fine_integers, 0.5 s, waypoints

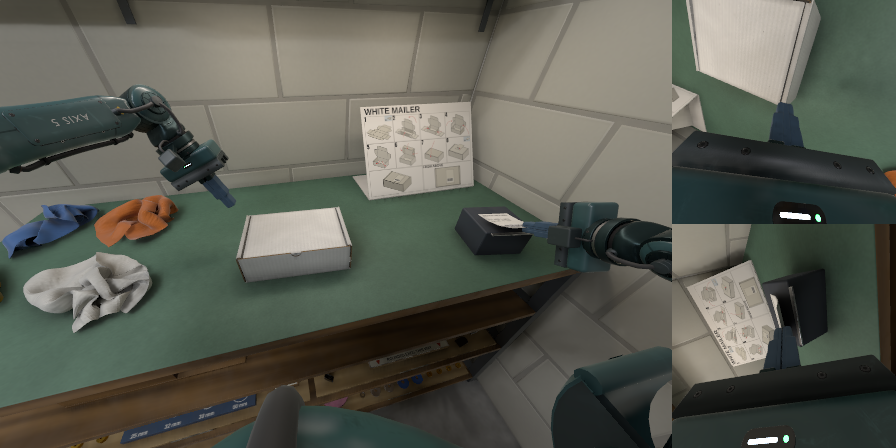R 392 -490 955, 86 -13 -50, -49 8 -87, 0. L 591 134 978, -1 -41 -91, 2 91 -41, 0. Base. Camera 114 -17 1244, 78 -16 -61, -20 -98 0
39164,-49011,95548,-14769,17241,-9946,0,59076,13357,97768,-396,-30656,6575,0,0,0,0

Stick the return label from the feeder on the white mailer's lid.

36869,-48699,102826,-14777,17255,-9942,10,59106,13341,97727,-395,-30656,6572,0,13,2,3
